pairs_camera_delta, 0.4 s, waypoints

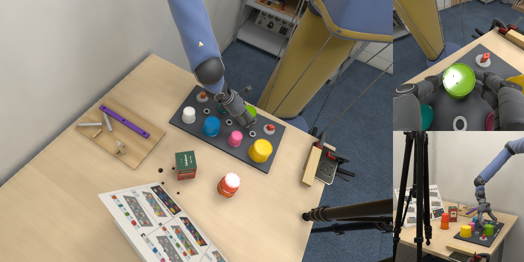R 216 -77 892, 58 24 78, 27 84 -46, 61, tips 0 -43 177, 15 41 178, -15 42 178. Base. Camera 783, 7 -49 -87

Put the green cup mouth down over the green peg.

position x=+0 y=+0 z=-1 grip=+4 thumb thumb_x=+0 thumb_y=-2 thumb_z=+0 index index_x=+0 index_y=+2 index_z=+0 middle middle_x=+0 middle_y=+2 middle_z=+0 | base forward=+0 left=+0 turn_left=+0.0
